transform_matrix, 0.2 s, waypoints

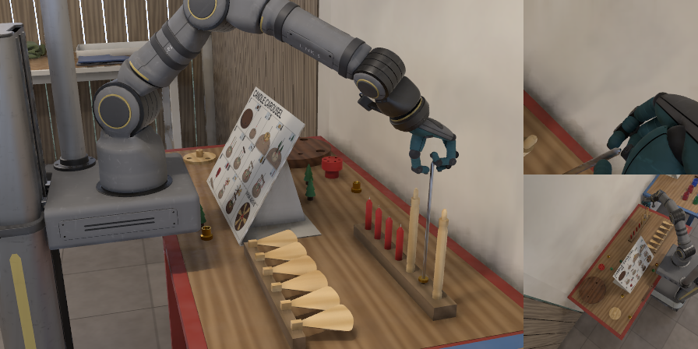R 555 -281 240, 5 0 -100, 100 -1 5, 6, tips 14 26 91, 15 53 91, 5 36 62. Base. Camera 34 -1156 594, 23 91 -34, 97 -25 -2
matrix: 0.006 0.999 0.050 0.555 1.000 -0.006 0.004 -0.281 0.005 0.050 -0.999 0.240; gripper: 0.006; thumb: 0.014 0.026 0.091; index: 0.015 0.053 0.091; middle: 0.005 0.036 0.062
base: 0.000 0.000 0.000

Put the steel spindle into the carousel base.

matrix: 0.006 0.999 0.050 0.556 1.000 -0.006 0.004 -0.279 0.004 0.050 -0.999 0.240; gripper: 0.000; thumb: 0.015 0.032 0.089; index: 0.016 0.048 0.089; middle: 0.005 0.036 0.060
